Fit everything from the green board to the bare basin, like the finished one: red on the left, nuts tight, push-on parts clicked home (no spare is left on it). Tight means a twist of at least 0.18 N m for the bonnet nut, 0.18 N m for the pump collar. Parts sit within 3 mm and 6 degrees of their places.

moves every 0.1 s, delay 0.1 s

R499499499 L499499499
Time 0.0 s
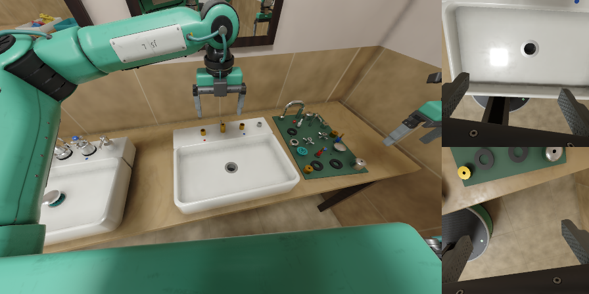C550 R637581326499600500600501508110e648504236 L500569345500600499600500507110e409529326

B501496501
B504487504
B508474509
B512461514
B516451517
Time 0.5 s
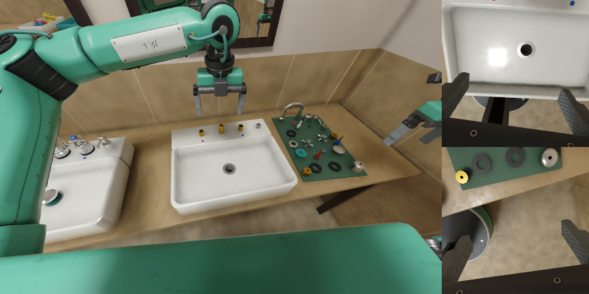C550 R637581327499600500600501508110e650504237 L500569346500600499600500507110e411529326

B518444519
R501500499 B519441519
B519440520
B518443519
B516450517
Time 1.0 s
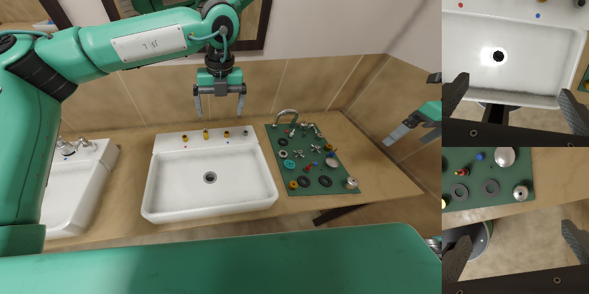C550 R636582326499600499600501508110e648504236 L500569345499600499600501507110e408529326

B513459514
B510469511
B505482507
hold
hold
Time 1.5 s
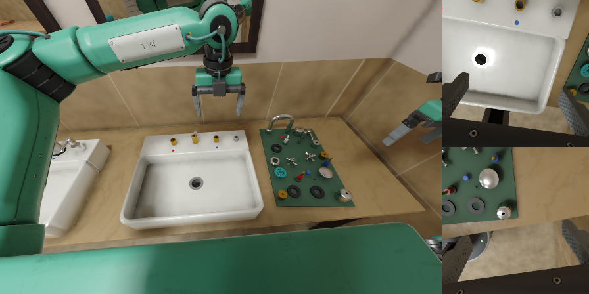C550 R636582326499600499600501508110e647504235 L499570345499600499600501507110e407529325

hold
hold
hold
hold
hold
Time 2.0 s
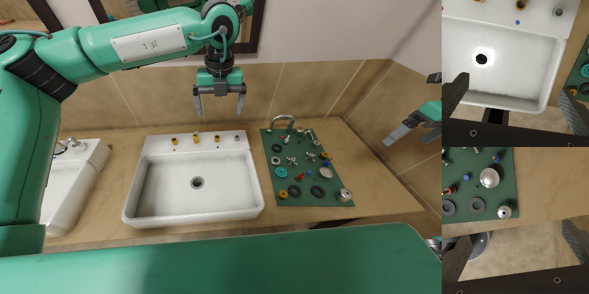C550 R637582326499600499600501508110e648504236 L500570345499600499600501507110e409529326

hold
hold
hold
R493497498 L490499497
R485493497 L479499494
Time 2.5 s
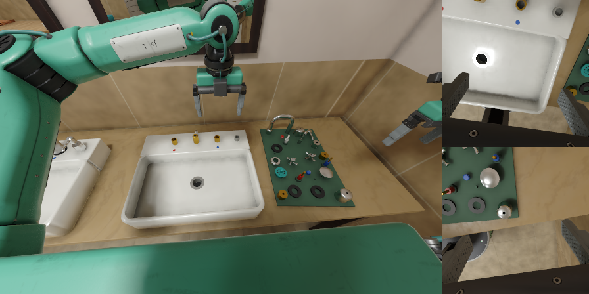C550 R636581326499600499600501508110e648504236 L498569345499600499600501507110e407529325

R472486495 L461499490
R461482494 L448500487
R455480493e492487505 L442500486
R454480493 L443499486
R454480494 L443499486e452505470
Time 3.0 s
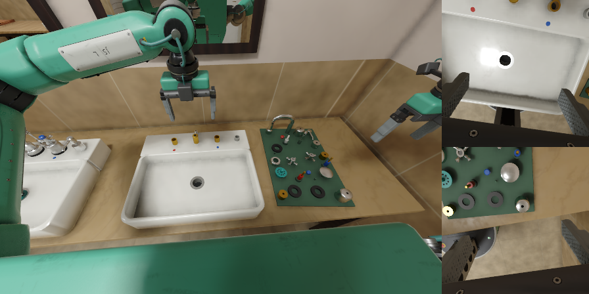C550 R617573324500600500600500508110e645498237 L474569340500600500600500507110e385532315

R455481494500500500500 L443499486
R459482494 L442499486
R465484494 L442500486
R475489496e491488506 L442500486
R485493497 L443499486
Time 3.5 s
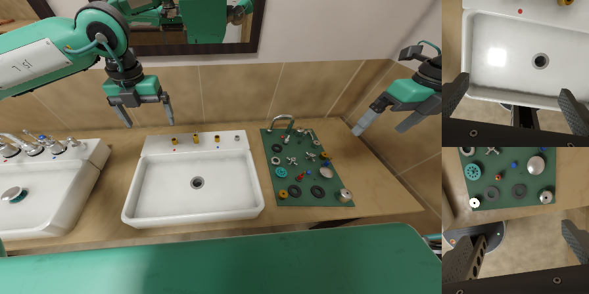C550 R599564321500600499600500508110e640491240 L444569333500600500600500507110e361537296

R493496498 L443499486e465508453
L445500486
R500500499501500500500 L447499487
L452500488
L466499492500500501500
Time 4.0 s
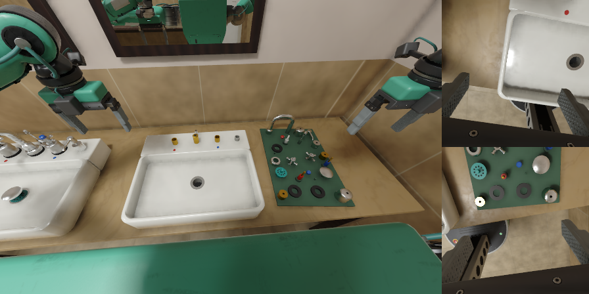C550 R597564321500600500600500508110e639490240 L416570327501600499600499507110e346543271

L478499495
L491499497
hold
L500499499
L500499499
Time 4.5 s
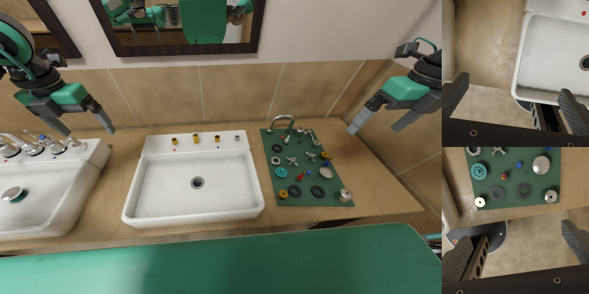C550 R597564321500600500600500508110e639490240 L410569326500600499600500507110e344544267

hold
hold
R500499498
R501498498 L501499498
hold
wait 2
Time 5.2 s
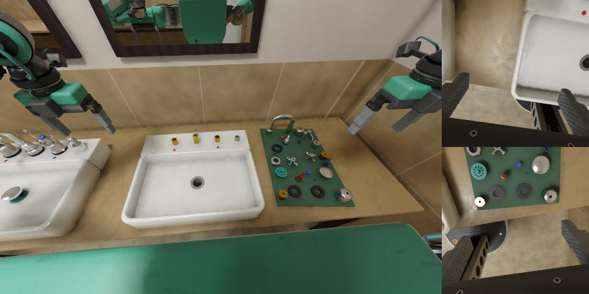C550 R597564321500600500600500508110e639490240 L410569326500600499600500507110e344544267

R504508499
R510518500
R518532501
R524542502
R527549502e513518509
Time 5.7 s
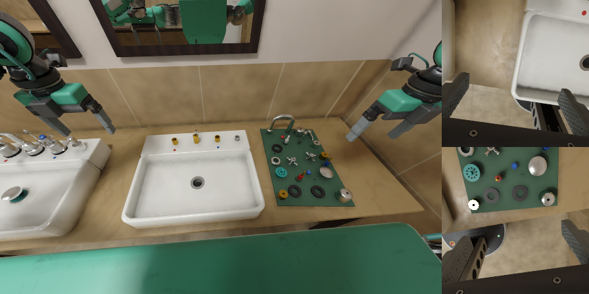C550 R603576322500600500600500508110e644496241 L410569326500600499600500507110e344544267

R528550502e511517511
R525550504e511518515
R520550509
R510549517500500499500
R500547524500500499462
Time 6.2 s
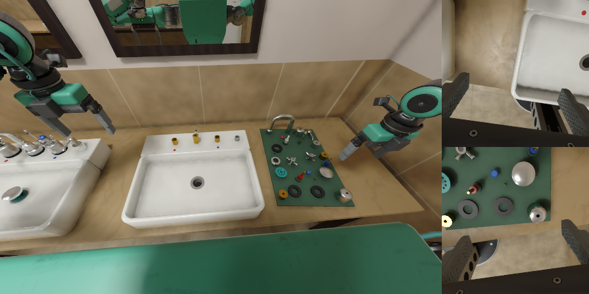C550 R614603327500600500600500508110e650507251 L410569326500600499600500507110e344544267

R490536527e512539539
R484525527e506531538
R479518528e494510544
R473516531e479489555
R468515536e470484561
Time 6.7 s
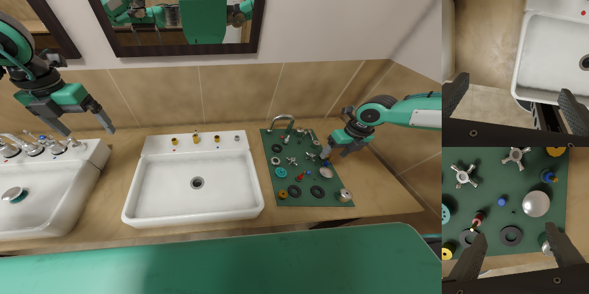C550 R606618342501600499600499507072e649516274 L410569325500600499600500507110e343544267

R464516539501499501500e466489562
R462517541e463495561
R462518541e462501558
R462519541
R462522539
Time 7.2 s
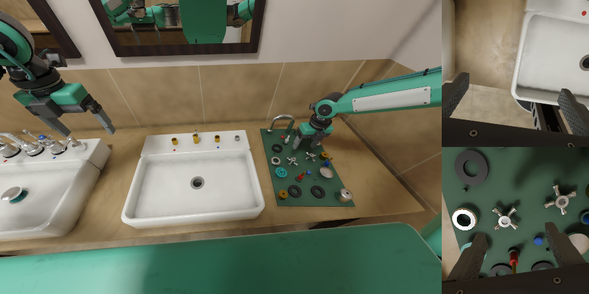C550 R588628362500600499600500508072e631514304 L410570325500600499600500507110e344544266

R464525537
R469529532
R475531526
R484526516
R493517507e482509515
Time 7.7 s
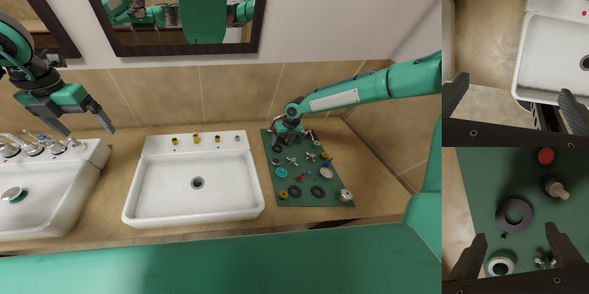C550 R575643377500600499600500508072e616525322 L410570325500600499600500507110e344544266

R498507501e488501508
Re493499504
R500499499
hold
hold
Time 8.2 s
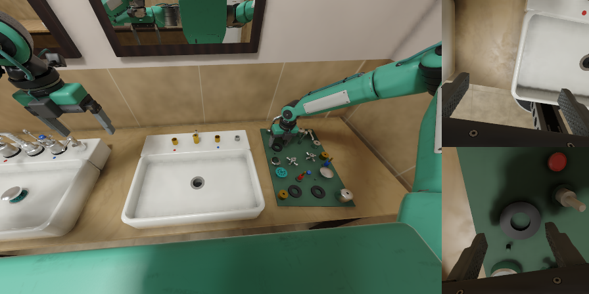C550 R574645377500600500600500508072e613524324 L410569325500600499600500507110e344544266

hold
R501498501500502500500
R502498503500505500500
R504497506500509500500
R505497507500511500500
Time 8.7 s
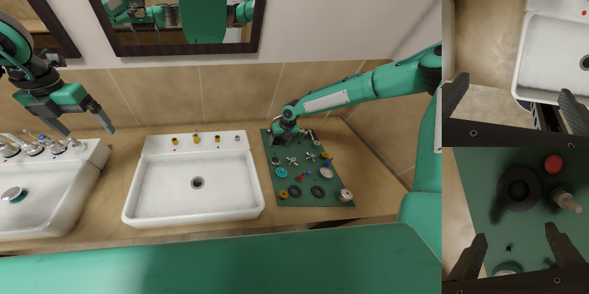C550 R575644379500600500600500501072e612524324 L410569325500600499600500507110e344544266

R504497506500509500500
R503498503500506500500
hold
R501499499
hold
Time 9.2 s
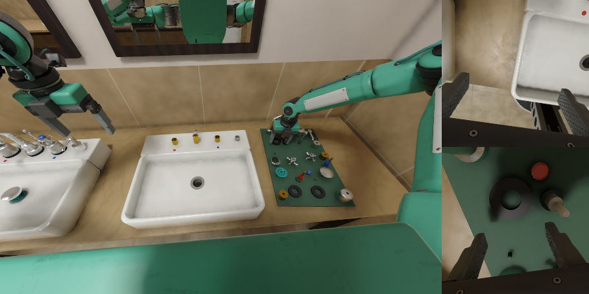C550 R576644381500600500600500491072e612524324 L410569325500600499600500507110e344544266

hold
R503493494
R506486486e514494489
R512481473e527491478
R518479461500499500500
R521478453500497500500
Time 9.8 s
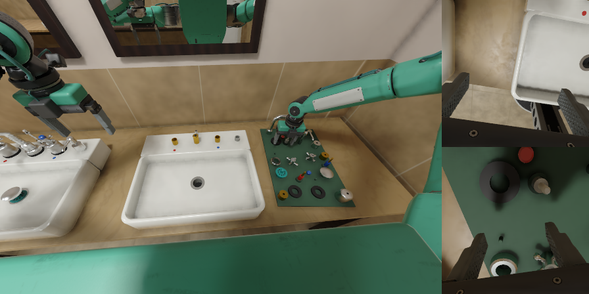C550 R581637371500600500600500492072e622519315 L410570325500600499600500507110e344544266

R521480451500495500500
R522481450500495500500
R523482450500495500500
R523482450499496499500
R523483449499496499500
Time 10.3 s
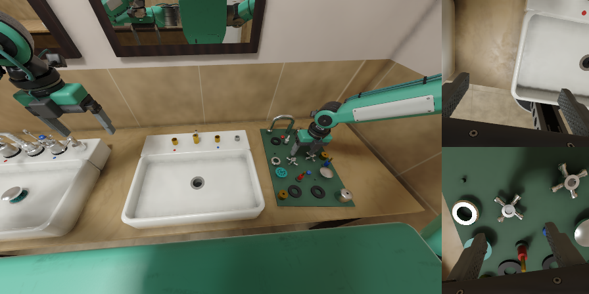C550 R591627346500600501600500500072e639513292 L410569325500600499600500507110e344544266

R522484451499495500500
R522485453499495500500e525504445
R521488455499496499500e518501449
R519491458e510493455
R514496467
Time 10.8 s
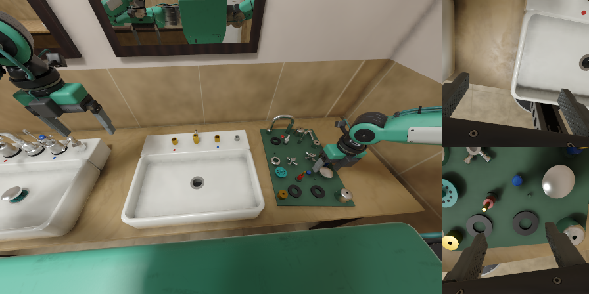C550 R601621323499600501600501508072e651513264 L410569325500600499600500507110e343544267

R509501479
R505503490
R503501496
R502499498500500500500
hold
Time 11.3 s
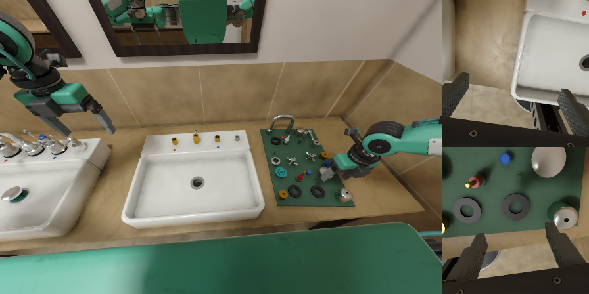C550 R604622317500600500600500508072e651511259 L410569326500600499600500507110e344544267

hold
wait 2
R501499499
R503499498e503504496
R505499497500501500500e504506494
R506499496501502500500e504507492
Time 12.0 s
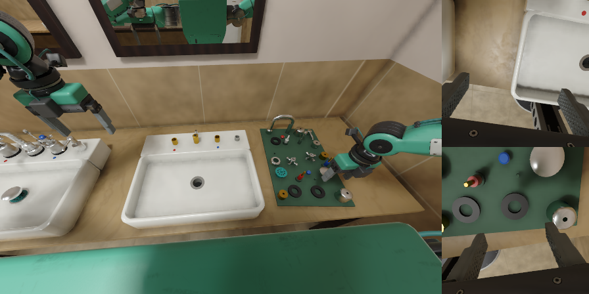C550 R605622317500600500600500508072e652512258 L410569325500600499600500507110e344544267

R508498496501503499500e505507489
R508499496501503499500e506509488
R508500495500503500500e507513487
R509500494500503500500e507513486
R509500494500503500500e507514485
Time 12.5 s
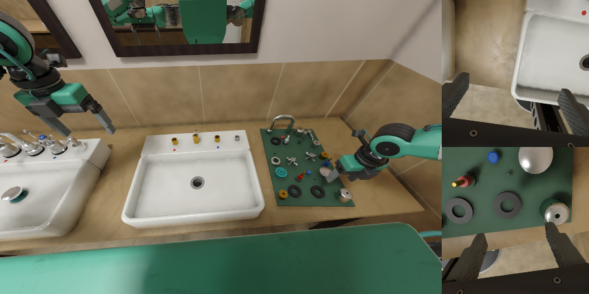C550 R609622316500600501600500503072e655516251 L410569326500600499600500507110e344544267

R507502494501503500500e507517485
R506503494501503501500e507520485
R504503494500502501500e507521487
R503504495500502501500e507523489
R501506496e507525491
